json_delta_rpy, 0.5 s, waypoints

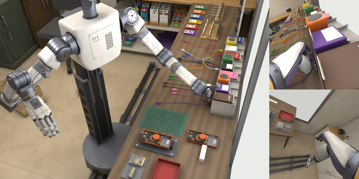R 358 -479 372, 0 0 -100, 100 0 0, 96, tips 15 -12 123, 21 106 124, 4 106 125, -13 107 122, -28 104 102. L 556 436 27, 27 21 -94, 54 -84 -3, 4, tips 15 -33 107, 18 -60 109, 6 -45 63, -10 -43 56, -22 -41 51. Base. Camera 1218 -695 1237, -58 47 -66, 67 74 -6

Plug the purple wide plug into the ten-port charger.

{"right": {"position": {"x": 1.5, "y": 0.1, "z": -0.2}, "rotation": {"roll": 0.0, "pitch": 0.1, "yaw": 0.0}}, "left": {"position": {"x": -0.6, "y": -2.2, "z": 2.0}, "rotation": {"roll": 0.0, "pitch": -0.2, "yaw": 0.0}, "grip": 0.14, "thumb": {"thumb_x": 0.5, "thumb_y": 7.8, "thumb_z": 0.3}, "index": {"index_x": -1.2, "index_y": -8.2, "index_z": -0.3}, "middle": {"middle_x": 0.0, "middle_y": 1.0, "middle_z": 3.0}, "ring": {"ring_x": 0.0, "ring_y": 1.0, "ring_z": 2.0}, "little": {"little_x": 0.0, "little_y": 1.0, "little_z": 1.0}}}
